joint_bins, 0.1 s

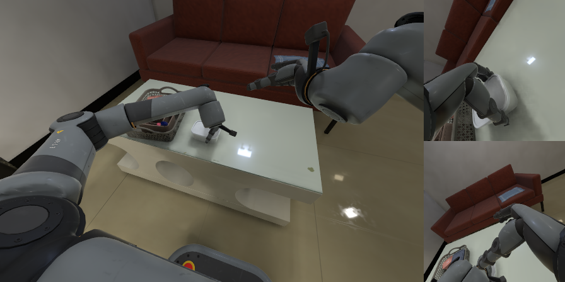R joints 66 63 -38 123 -131 66 -55, 548 14 351, 38 80 -47, 90 -44 0, 96, tips 17 -13 122, 29 106 124, 6 107 125, -18 107 121. L joints 54 55 -55 96 -145 75 -131, 623 183 39, 4 28 -96, -100 -1 -5, 89, tips 16 9 122, 28 -99 125, 6 -94 125, -17 -99 121. Torso joints 222. Camera 126 24 549, 64 20 -74, 30 -95 0

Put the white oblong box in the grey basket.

128 128 128 128 128 128 128 255 128 128 128 128 128 128 128 128 128 128 128 128 132 129 130 130 131 134 129 195 128 128 128 128 128 128 128 128 128 128 128 128 128
